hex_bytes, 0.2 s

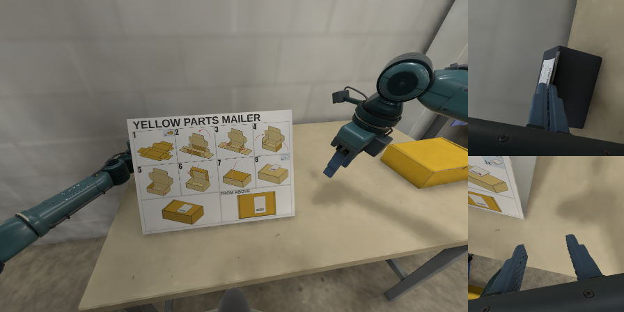R 242 283 334, -10 98 14, 82 0 57, 52. L -290 385 599, 22 12 97, 2 99 -13, 0. Base. Head 0 37. Camera 468, 0 60 80, 100 0 0

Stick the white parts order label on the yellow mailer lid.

8008008008008008008797E770075C800800800FFC800800800800800
